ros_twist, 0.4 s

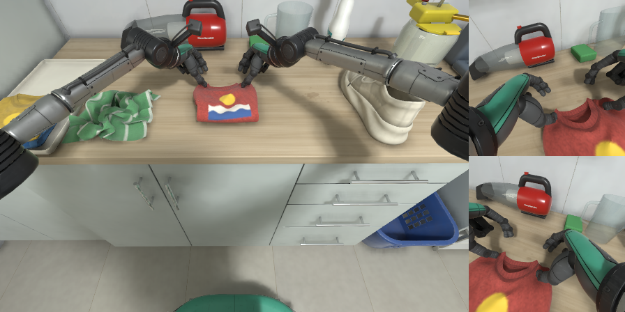R 724 -28 908, 9 50 -86, 99 1 11, 51, tips 15 12 124, 24 78 126, 6 78 126, -10 41 66, -21 39 60. L 723 94 908, 16 -44 -88, -98 -14 -11, 47, tips 15 -15 124, 24 -78 125, 6 -78 126, -10 -40 66, -21 -39 59. Base. Head 0 46. Camera 131 0 1293, 60 0 -80, 0 -100 0

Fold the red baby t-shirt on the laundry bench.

right_twist: {linear: {x: 0.002, y: 0.000, z: 0.046}, angular: {x: -0.04, y: -0.01, z: -0.01}}
right_gripper: {position: 0.048}
right_thumb: {thumb_x: 0.000, thumb_y: 0.005, thumb_z: 0.003}
right_index: {index_x: 0.000, index_y: 0.000, index_z: 0.000}
right_middle: {middle_x: 0.000, middle_y: 0.000, middle_z: 0.000}
right_ring: {ring_x: 0.000, ring_y: 0.000, ring_z: 0.000}
right_little: {little_x: 0.000, little_y: 0.000, little_z: 0.000}
left_twist: {linear: {x: 0.002, y: 0.000, z: 0.047}, angular: {x: 0.00, y: 0.01, z: 0.00}}
left_gripper: {position: 0.047}
left_thumb: {thumb_x: 0.000, thumb_y: 0.000, thumb_z: 0.000}
left_index: {index_x: 0.000, index_y: 0.000, index_z: 0.000}
left_middle: {middle_x: 0.000, middle_y: 0.000, middle_z: 0.000}
left_ring: {ring_x: 0.000, ring_y: 0.000, ring_z: 0.000}
left_little: {little_x: 0.000, little_y: 0.000, little_z: 0.000}
cmd_vel: {linear: {x: 0.000, y: 0.000}, angular: {z: 0.000}}
head: {pan: 0.00, tilt: 0.00}
